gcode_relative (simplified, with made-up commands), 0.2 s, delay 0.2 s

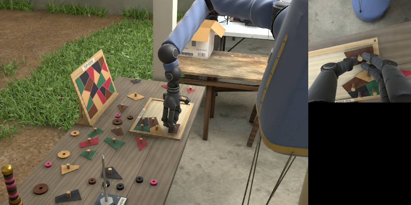R 514 -329 51, -1 -1 -100, 37 93 -1, 8, tips 0 -16 176, 15 15 178, -15 14 178. Base. Camera 358 1130 966, 15 -87 -48, -99 -17 0

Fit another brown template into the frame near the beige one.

G91 G1 X-0.4 Y-0.4 Z-5.7 A0.0 B0.0 C-0.5 S5.9
